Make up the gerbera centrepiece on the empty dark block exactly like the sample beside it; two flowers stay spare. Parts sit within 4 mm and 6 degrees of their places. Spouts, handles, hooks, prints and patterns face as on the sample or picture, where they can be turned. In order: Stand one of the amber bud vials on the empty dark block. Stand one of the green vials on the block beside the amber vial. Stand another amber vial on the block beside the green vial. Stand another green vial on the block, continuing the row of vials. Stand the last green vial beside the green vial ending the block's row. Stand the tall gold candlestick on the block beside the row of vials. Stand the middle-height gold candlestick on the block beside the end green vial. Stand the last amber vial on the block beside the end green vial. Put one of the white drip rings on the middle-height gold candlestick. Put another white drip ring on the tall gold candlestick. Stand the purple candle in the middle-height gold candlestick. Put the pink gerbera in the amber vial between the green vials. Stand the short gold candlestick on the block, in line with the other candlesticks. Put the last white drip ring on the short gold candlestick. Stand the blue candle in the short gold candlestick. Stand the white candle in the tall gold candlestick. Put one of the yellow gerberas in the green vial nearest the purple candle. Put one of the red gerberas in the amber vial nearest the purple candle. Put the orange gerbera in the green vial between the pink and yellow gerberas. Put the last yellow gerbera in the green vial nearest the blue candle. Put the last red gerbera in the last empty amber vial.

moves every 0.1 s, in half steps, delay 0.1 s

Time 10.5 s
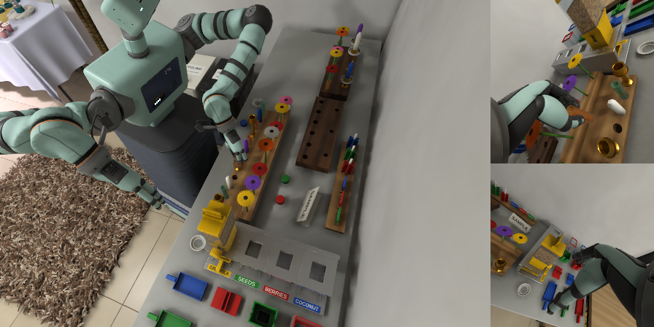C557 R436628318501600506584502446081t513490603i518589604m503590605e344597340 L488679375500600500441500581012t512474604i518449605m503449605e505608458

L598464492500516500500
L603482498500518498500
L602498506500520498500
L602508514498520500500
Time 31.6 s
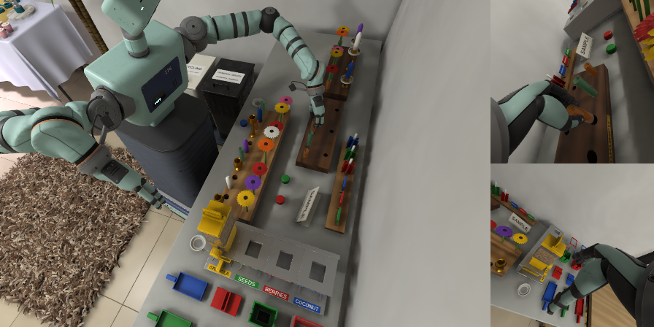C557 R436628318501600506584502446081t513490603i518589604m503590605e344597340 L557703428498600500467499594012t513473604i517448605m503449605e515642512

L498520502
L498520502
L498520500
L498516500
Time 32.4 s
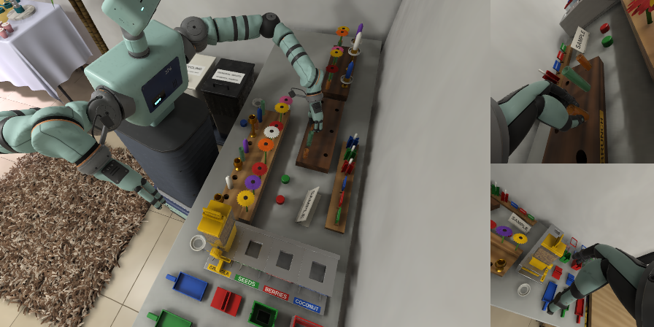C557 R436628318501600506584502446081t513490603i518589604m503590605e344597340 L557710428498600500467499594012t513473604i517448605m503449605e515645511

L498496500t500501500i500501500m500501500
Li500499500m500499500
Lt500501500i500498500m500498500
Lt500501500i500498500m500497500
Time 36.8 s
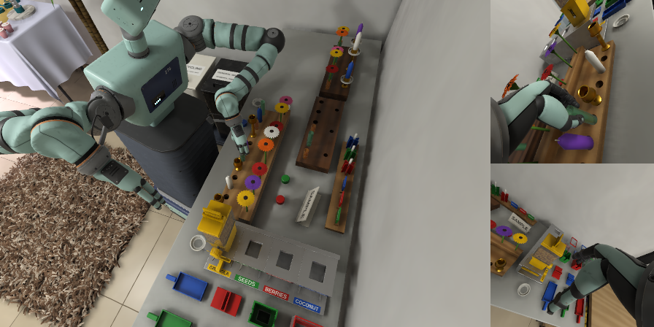C557 R436628318501600506584502446081t513490603i518589604m503590605e344597340 L484704399500600500451500587013t513473604i518448605m504446605e517641476

L500484502
L498468502e502470500
L498450502t501491498m500504499
L501434504i500505499
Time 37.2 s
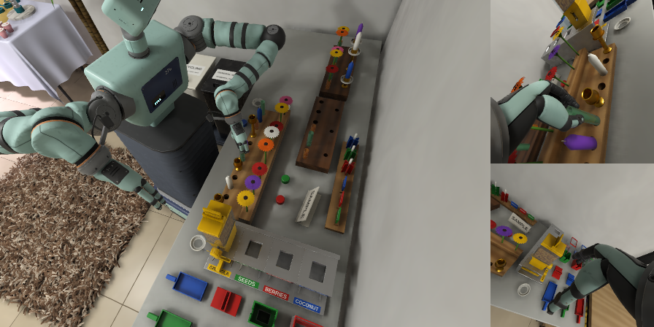C557 R436628318501600506584502446081t513490603i518589604m503590605e344597340 L484698399500600500451500587012t513473604i517449604m504447605e517636476

L503414506
L507398507t501490497i500506498m500505498
L516394512500502500500t500489497i500507498m500506498
L525396518t500488496
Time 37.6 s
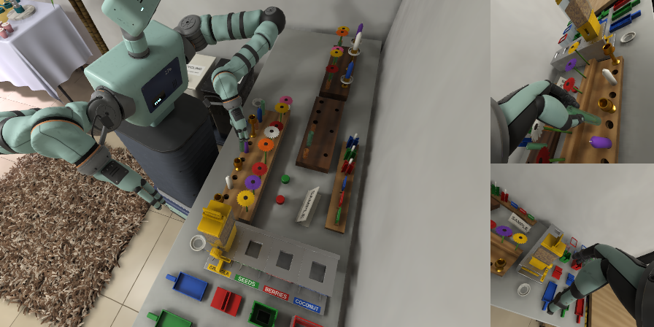C557 R436628318501600506584502446081t513490603i518589604m503590605e344597340 L486678400500600500451500587011t513472604i518450605m503447605e516621481

L539402526500502500500m500506498
L554412532500504500500
L569432540500506500500
L581452548500506500500
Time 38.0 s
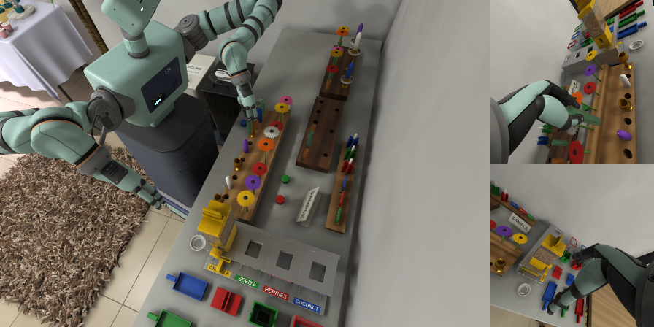C557 R436628318501600506584502446081t513490603i518589604m503590605e344597340 L499658407500600499454501589010t513472604i518450605m503447606e514612497

L587474553500504500500
L592492554500504500500m501507497
L592506554502506500500
L589516552502506500500
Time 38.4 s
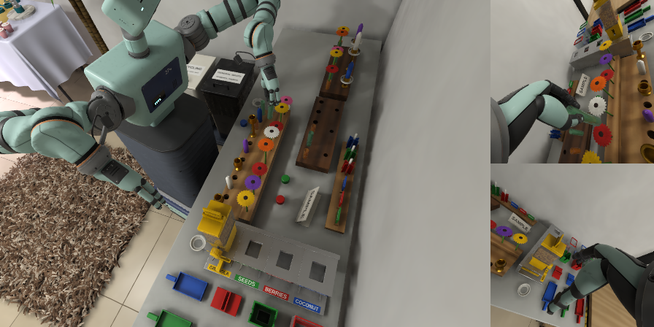C557 R436628318501600506584502446081t513490603i518589604m503590605e344597340 L520658419499600500458500591010t513472604i518450605m503447605e512616513

L589524550500506498500
L587528551500506498500
L585534551500506498500
L585538551500506498500
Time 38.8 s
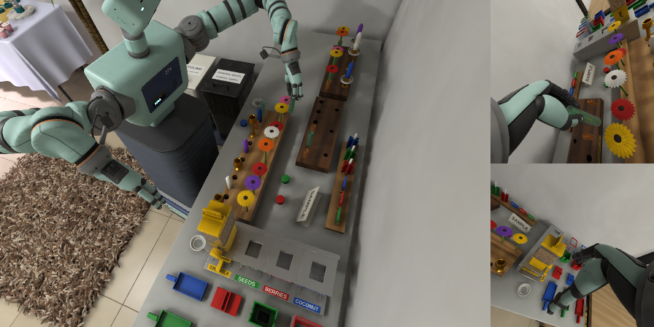C557 R436628318501600506584502446081t513490603i518589604m503590605e344597340 L537664428499600499461500592010t513472604i518450605m503447605e510622522

L583542547502506498500
L580548546502504500500
L574558543500504500500
L565566538500504498500e507532493
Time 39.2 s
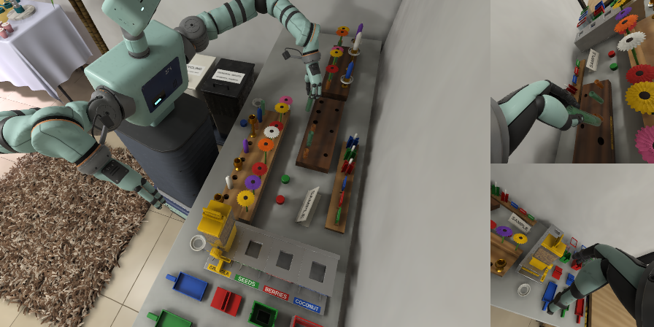C557 R436628318501600506584502446081t513490603i518589604m503590605e344597340 L557678439499600499465500594010t513472604i518450605m503447605e510629523

L547568529
L529564520502502498500
L514552510
L504536501
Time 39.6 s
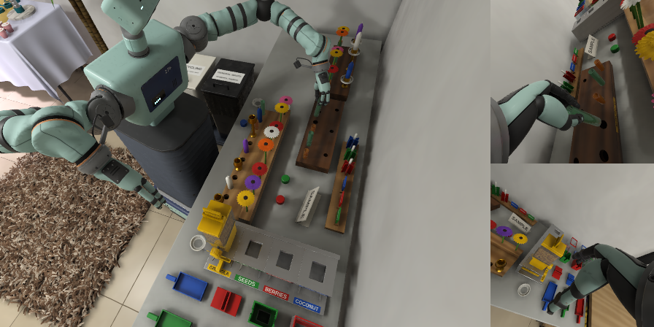C557 R436628318501600506584502446081t513490603i518589604m503590605e344597340 L563690443499600500467500594010t513472604i518450605m503447605e512635522

L500516500
hold
hold
hold
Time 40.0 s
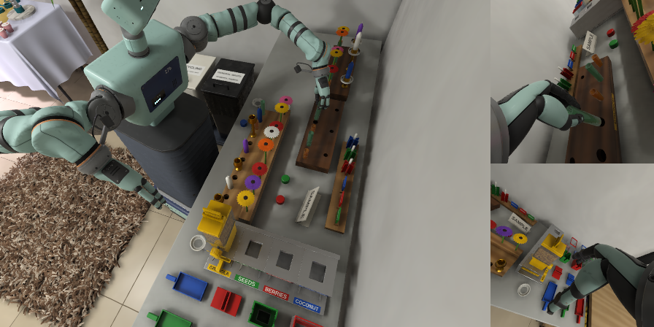C557 R436628318501600506584502446081t513490603i518589604m503590605e344597340 L563693443500600500466500594010t513472604i518450605m503447605e512636521

hold
L496502501497500496500
L492506499497500492500
L492508501497500492500
L492510501497500492500
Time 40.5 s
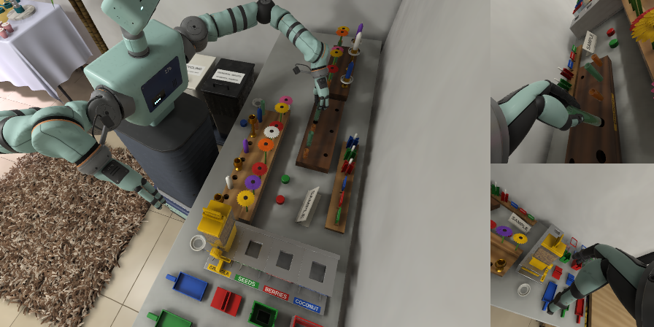C557 R436628318501600506584502446081t513490603i518589604m503590605e344597340 L562694443504600498467503594010t513472604i518450605m503447605e511637523

L494514501m501508496
L496518501
L498520500
L498520500
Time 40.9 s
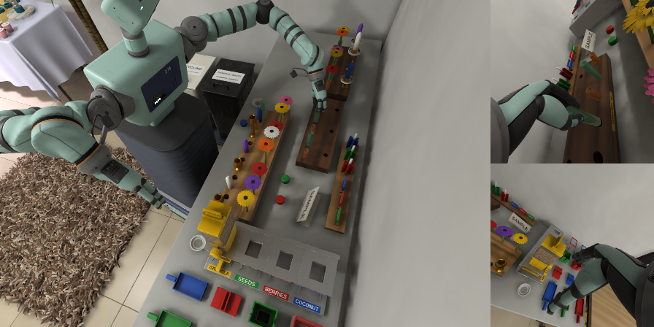C557 R436628318501600506584502446081t513490603i518589604m503590605e344597340 L562699443505600498467504594010t513472604i518450605m504447605e511639523

L498518500
L498514500
L498506500
L498500502
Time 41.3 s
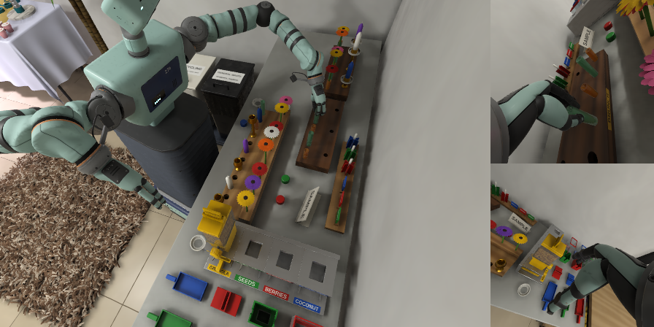C557 R436628318501600506584502446081t513490603i518589604m503590605e344597340 L562702443505600498467504594010t513472604i518451605m504447605e511641523

hold
hold
L498498500
Le500518500
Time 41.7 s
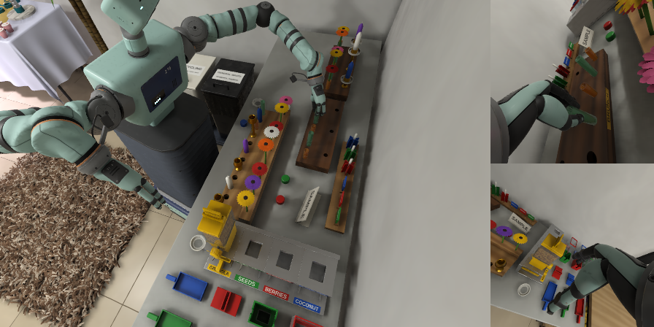C557 R436628318501600506584502446081t513490603i518589604m503590605e344597340 L562702443505600498467504594010t513472604i518451605m504447605e511641523

Le496542503
L498498500e494554503
Le494556499
Le491564495
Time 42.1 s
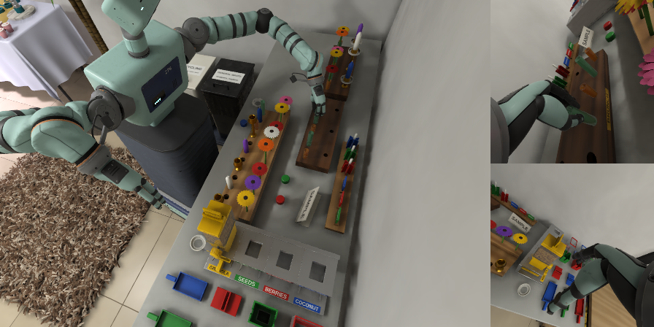C557 R436628318501600506584502446081t513490603i518589604m503590605e344597340 L562702443505600498467504594010t513472604i518451605m504447605e510650524

Le489568492
Le488570486
Le487570480
Lt500492498i499504499m500506498e486566474
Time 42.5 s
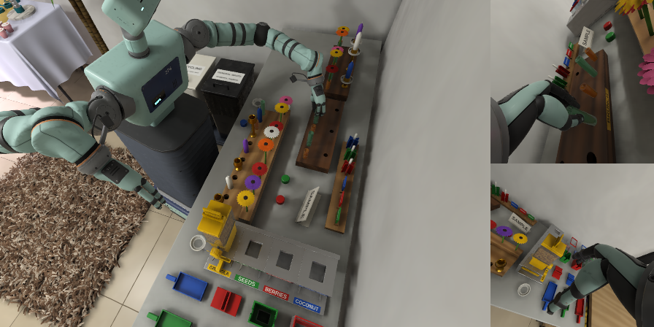C557 R436628318501600506584502446081t513490603i518589604m503590605e344597340 L562702443505600498467504594010t513472604i518451605m504447605e507665522

Lt500497499i500501499m500502499
Lt500501500i500499500m500499500
L498496500t500501500i500499500
Lt500501500i500498500m500498500
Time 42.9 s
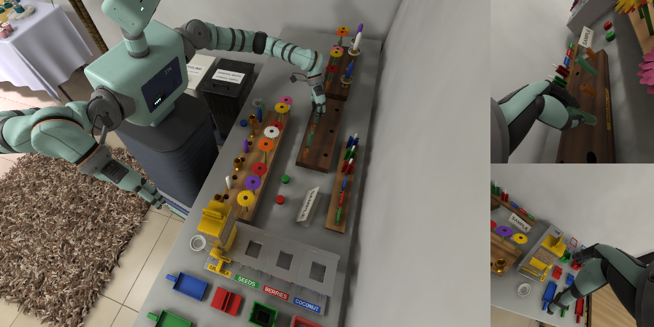C557 R436628318501600506584502446081t513490603i518589604m503590605e344597340 L562702443505600498466504594014t513474604i518449605m503446605e506669520

Lt500502500i500497500m500498500
L498494502t500506500i500493500m500494500
L498484502t500511500i500487501m500489500
L496470501t500511500i500488501
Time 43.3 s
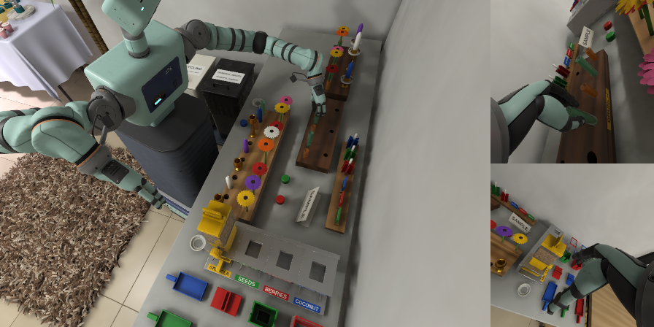C557 R436628318501600506584502446081t513490603i518589604m503590605e344597340 L562700443505600498466504594030t513482604i518439605m503437605e506669520

L494452501e508484499
L492436503e508476501
L479422507
L462416514500498502500
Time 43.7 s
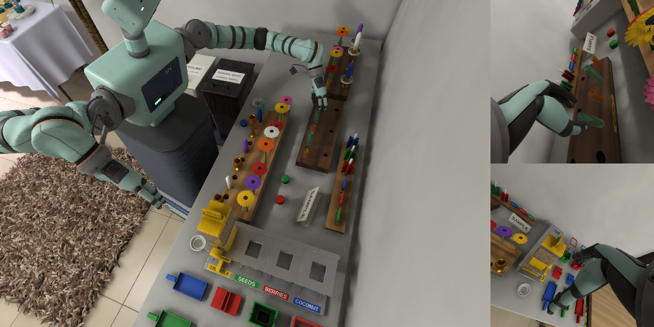C557 R436628318501600506584502446081t513490603i518589604m503590605e344597340 L560688443506600498466504594040t513487604i518434606m503434605e507663522

L440428520500494502500
L423444525500492502500
L412462530501492504500
L406476531501492506500
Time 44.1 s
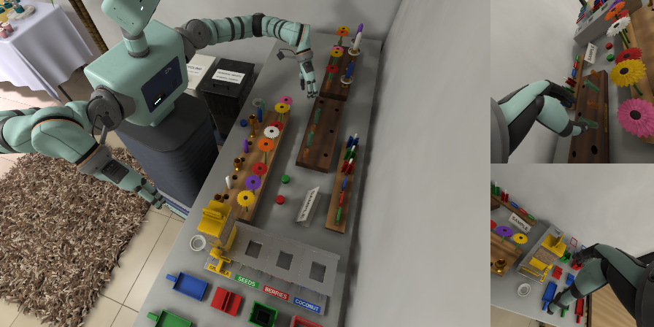C557 R436628318501600506584502446081t513490603i518589604m503590605e344597340 L544676448505600498461503592040t513487604i518434606m503434605e503653534

L404488532501492506500e464464554
L404496532501492504500e458466555
L406508531501492504500e456464552
L407520529501492506500e457470545
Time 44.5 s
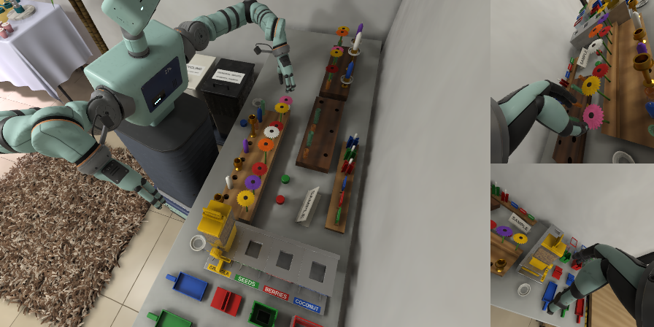C557 R436628318501600506584502446081t513490603i518589604m503590605e344597340 L524675455503600499455502589040t513487604i518434606m503434605e494644547

L413538528501494506500e458494539
L425552524501494504500e464522528
L448558518e472540517
L471560511502498502500e484544511
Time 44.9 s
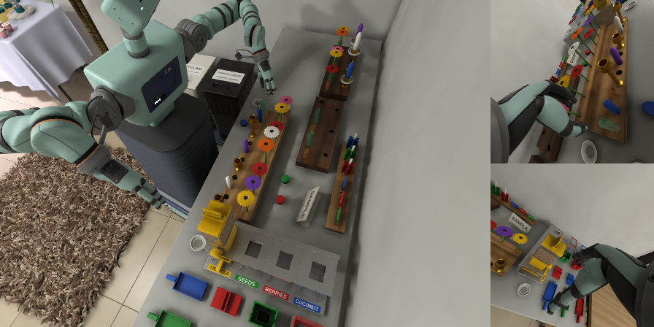C557 R436628318501600506584502446081t513490603i518589604m503590605e344597340 L508686460501600499451501587040t513487604i518434606m503434605e486647553

L487548506e490538502
L494534503500500502500
L496516503
hold
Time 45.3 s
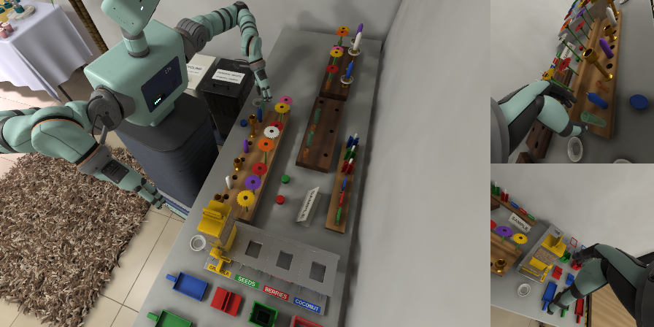C557 R436628318501600506584502446081t513490603i518589604m503590605e344597340 L507695461500600500451500587040t513487604i518434606m503434605e484654554

hold
hold
L500510500t500497500i499504500m500503500
L500524500t500491500i499509500m500508500
L498528500500500498500t500488500i500513500m500512500
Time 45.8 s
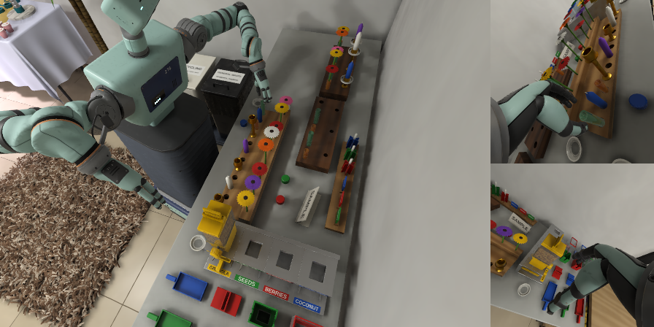C557 R436628318501600506584502446081t513490603i518589604m503590605e344597340 L507696460500600500451500587037t513486604i518436606m503435605e483656554

L498528500t500489500i500512500m500512500
L498526502t500491500i500507499m500505500
L498522502t500498500i500504499m500505500
L498512500i500503499m500500499
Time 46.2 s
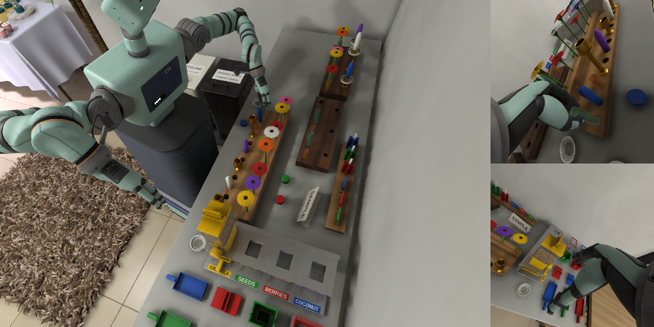C557 R436628318501600506584502446081t513490603i518589604m503590605e344597340 L507703461500600500451500587014t513474605i518448605m503446605e482661554

Lt500496498i500505499m500502499
Lt501490497i500507498m500503499
Lt501490497m500503499
L498498502t501490497i499507498m500505498
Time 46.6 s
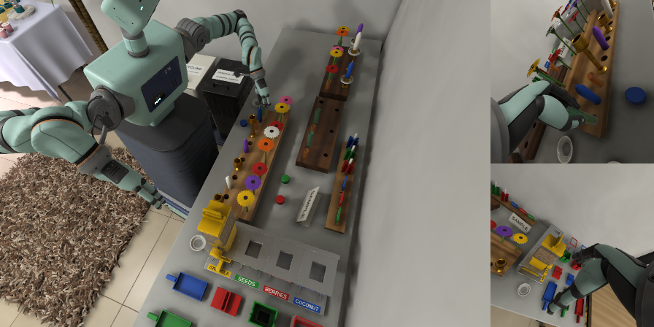C557 R436628318501600506584502446081t513490603i518589604m503590605e344597339 L507704460500600500451500587011t513474604i518451605m503447605e482662553

L498496502
L498482500
L498466500
L502450502
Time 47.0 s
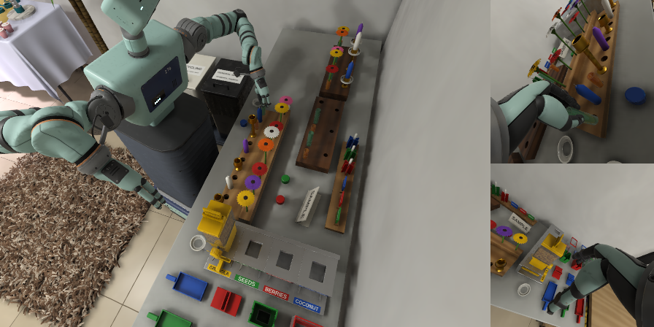C557 R436628318501600506584502446081t513490603i518589604m503590605e344597340 L507701460500600500451500587010t513473604i518452605m503448605e483659554

L507440505e512454502
L529436516500498500500e504452510
L555436528500496500500t500489497m501506499e498452511
L577444536500494500500e497468507
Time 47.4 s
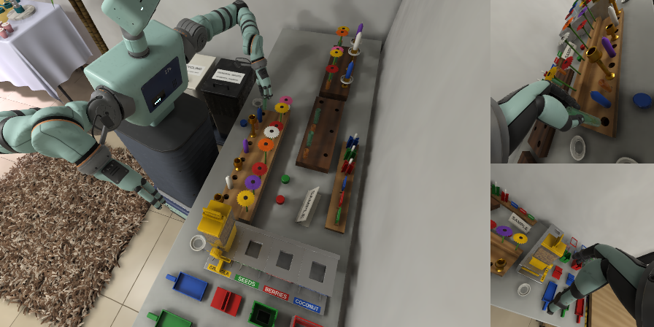C557 R436628318501600506584502446081t513490603i518589604m503590605e344597340 L514688464500600500450500586010t513473604i517452605m503448605e484648555

L587456539500494500500
L595464533500494500500m500506497
L599468527500494498500
L602472516500492498500e536490472
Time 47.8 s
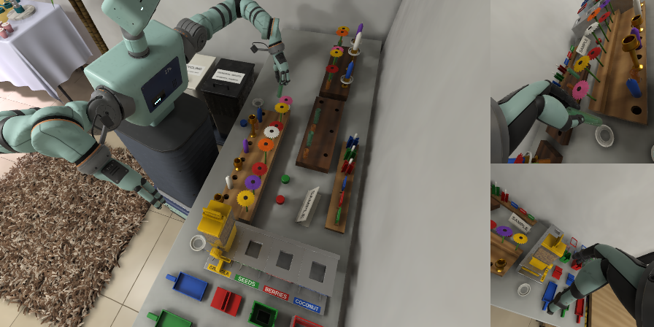C557 R436628318501600506584502446081t513490603i518589604m503590605e344597340 L532680470499600500447500585010t513473604i517452605m503448605e486644554

L602476506502492498500e548500460
L602482492502490498500e555518449
L599490474500490498500
L586510454500490498500
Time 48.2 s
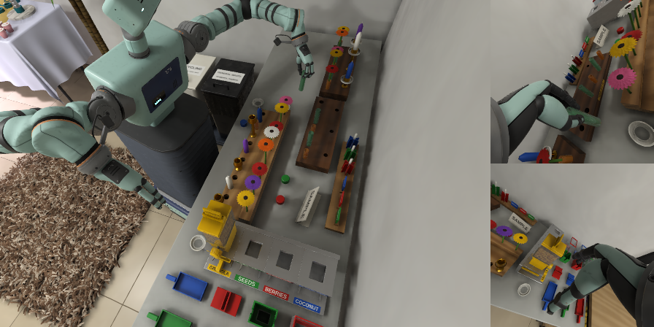C557 R436628318501600505584502446081t513490603i518589604m503590605e344597340 L555676470499600500441500581010t513473604i517452605m503448605e498647543

L568532443502490498500
L544550448
L524560462501496496500
L509552480
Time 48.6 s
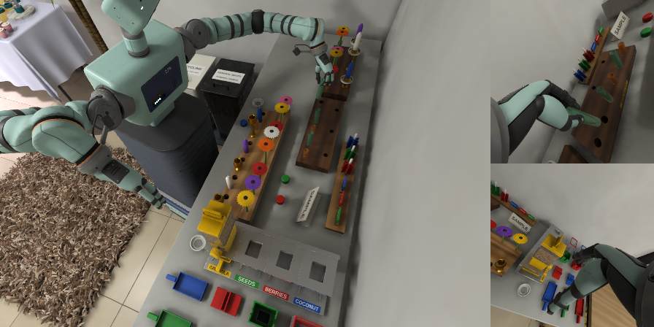C557 R437628318501600506584502446081t513490603i518589604m503590605e344597340 L568685460499600500437499578010t513473604i517452605m503448605e505656530

L499538494
L496520499
hold
hold
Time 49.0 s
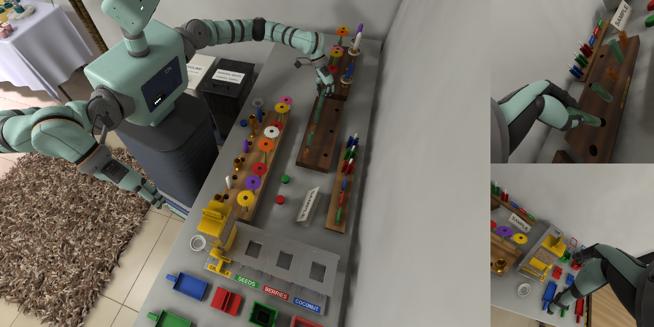C557 R436628318501600506584502446081t513490603i518589604m503590605e344597340 L569692458500600500436500577010t513473604i517452605m503448605e505659529

hold
L496502499500500498500
L493508497501500494500
L491512497501500494500
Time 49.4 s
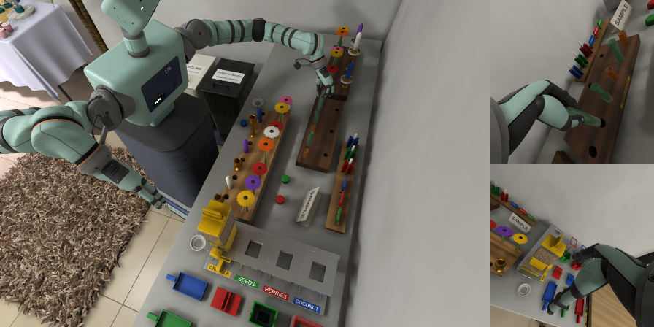C557 R436628318501600506584502446081t513490603i518589604m503590605e344597340 L568694457503600501436502577010t513473604i517452605m503448605e505660529

L493516497501500496500
L496518499501500496500
L498518498
L498518500500500500500
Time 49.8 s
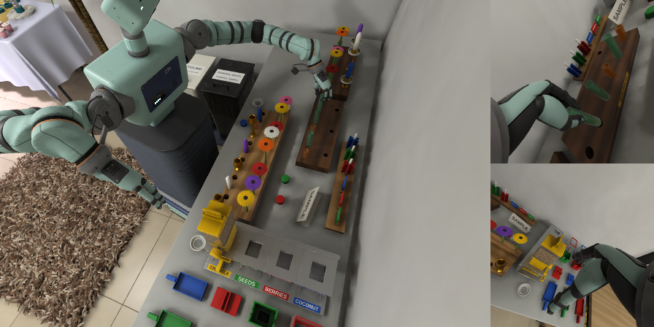C557 R436628318501600506584502446081t513490603i518589604m503590605e344597340 L568698457505600501437502577010t513473604i517452605m503448605e504662530

L498518502
L498516500
L498514500t499489496i500505498
hold
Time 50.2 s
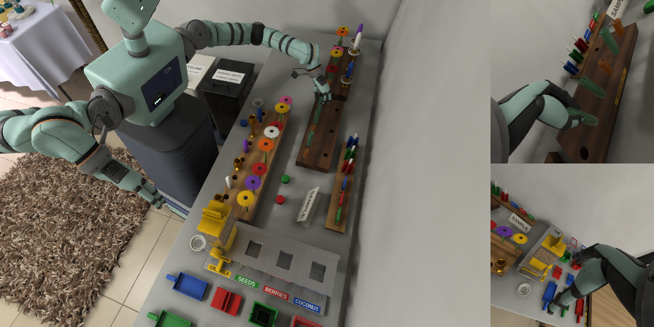C557 R436628318501600506584502446081t513490603i518589604m503590605e344597340 L568702457505600501436502577010t512473604i518453605m503448605e503664529

hold
L498498500
hold
hold
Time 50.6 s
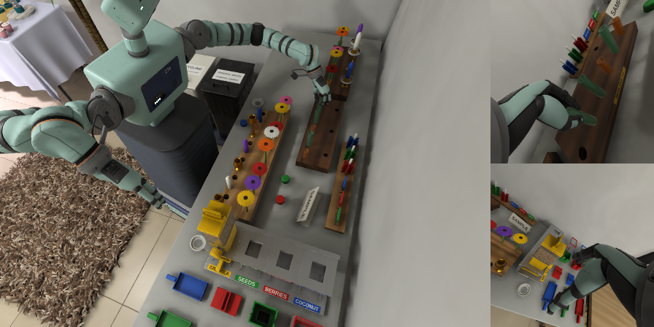C557 R436628318501600506584502446081t513490603i518589604m503590605e344597340 L568702457505600501436502577010t512473604i518453605m503448605e503665529

hold
L498496502t500494499i500502500m501503499
Lt500500501i500501500m500501500
Lt500501500i500499500m500499500
Lt500501500i500498500m500498500
Lt500501499i500497500m500497500
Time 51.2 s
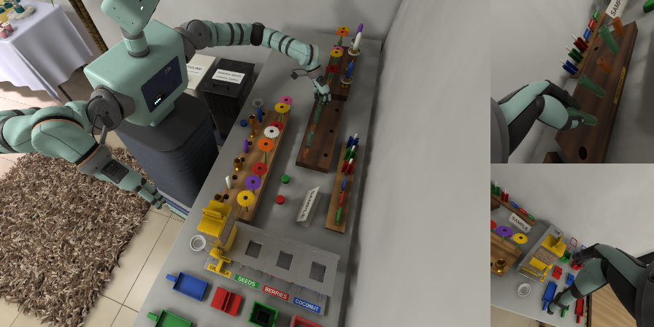C557 R436628318501600506584502446081t513490603i518589604m503590605e344597340 L568702457505600501436502577013t512475604i518452605m503446605e503664529

L498494500t500502500i500497500m500497500
L498482500t500509500i500488500m500492500
L496468501t501514501i500483501m500488500
L489452498t501514500i500483500m500487500
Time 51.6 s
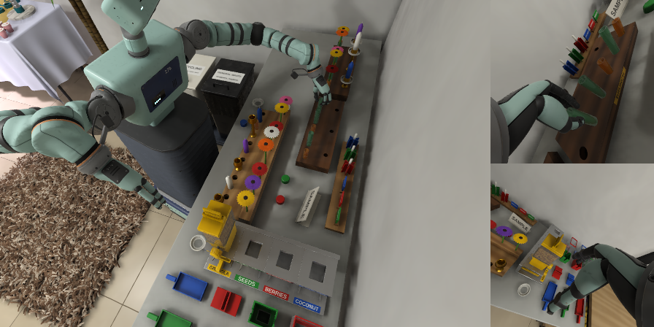C557 R436628318501600506584502446081t513490603i518589604m503590605e344597340 L568699457505600501436502577030t512483604i518441605m503438605e503663530

L481438495m501491500
L459434486500504502500
L438434478500506502500t500502500i500498500
L423442474500506502500
